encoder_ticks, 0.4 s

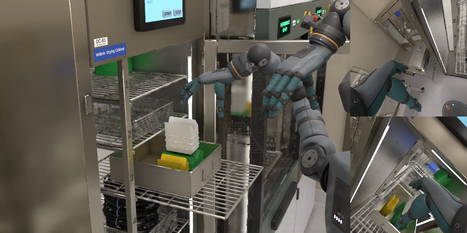R joints 32 126 14 107 97 -86 46, 327 -399 282, 23 -18 -95, 81 -50 30, 96, tips 15 -12 123, 21 106 124, 4 106 125, -13 107 122, -28 104 102. L joints 162 0 -80 58 -63 115 -113, 260 -52 368, 0 0 -100, -100 0 0, 96, tips 15 12 123, 21 -106 124, 4 -106 125, -13 -107 122, -28 -104 102. Torso joints 788. Camera 737 662 612, -28 -91 -30, -95 30 -2
2414,3483,2205,3266,3154,1068,2569,96,15,-12,123,21,106,124,4,106,125,-13,107,122,-28,104,102,3893,2052,1134,2704,1332,3359,758,96,15,12,123,21,-106,124,4,-106,125,-13,-107,122,-28,-104,102,788

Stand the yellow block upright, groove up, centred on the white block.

2396,3423,2059,3389,2903,1138,2804,96,15,-12,123,21,106,124,4,106,125,-13,107,122,-28,104,102,3893,2052,1134,2704,1332,3359,758,96,15,12,123,21,-106,124,4,-106,125,-13,-107,122,-28,-104,102,788
